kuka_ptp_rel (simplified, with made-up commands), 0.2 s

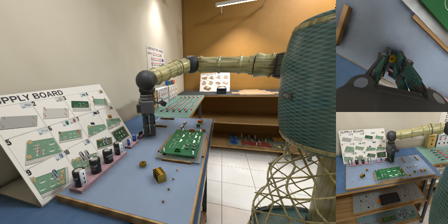R joints 96 30 78 97 -86 -81 -119, 765 -30 43, 0 0 -100, -8 100 0, 17. Torso joints 557. Base. Camera 627 648 300, 7 -97 -24, -100 -6 -5

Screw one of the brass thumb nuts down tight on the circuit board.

PTP_REL {A1 1.08, A2 -0.17, A3 0.22, A4 0.26, A5 0.99, A6 -0.61, A7 -1.96}
GRIP(12.0)
